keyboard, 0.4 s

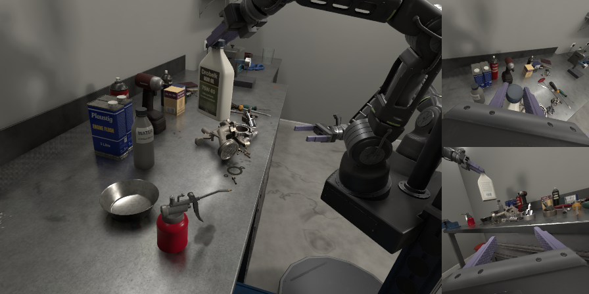R 417 521 1155, -96 -2 -28, -28 -1 96, 95. L 1 113 845, -50 58 65, 79 -1 62, 38. Camera 1426, 4 47 88, 100 -8 0

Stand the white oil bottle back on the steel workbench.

L> a84 r23 s52 q20 x38
